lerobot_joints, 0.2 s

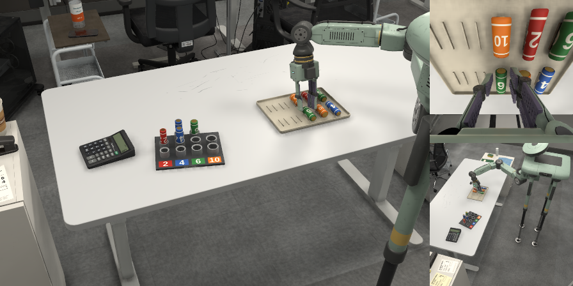R joints 37 94 -95 89 107 -96 -129, 714 70 40, -29 -1 -96, 1 -100 0, 33. Torso joints 607. Base. Camera -512 848 956, 75 -27 -61, -35 -94 -1
{"j1.pos": 36.8, "j2.pos": 93.5, "j3.pos": -95.1, "j4.pos": 88.7, "j5.pos": 106.7, "j6.pos": -95.8, "j7.pos": -128.9, "grip.pos": 28, "t1.pos": 606.6, "forward.pos": 0.0, "left.pos": 0.0, "turn_left.pos": 0.0}

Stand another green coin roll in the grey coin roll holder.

{"j1.pos": 36.6, "j2.pos": 93.4, "j3.pos": -96.2, "j4.pos": 88.4, "j5.pos": 106.6, "j6.pos": -94.8, "j7.pos": -129.2, "grip.pos": 12, "t1.pos": 604.5, "forward.pos": -0.2, "left.pos": 0.2, "turn_left.pos": 0.0}
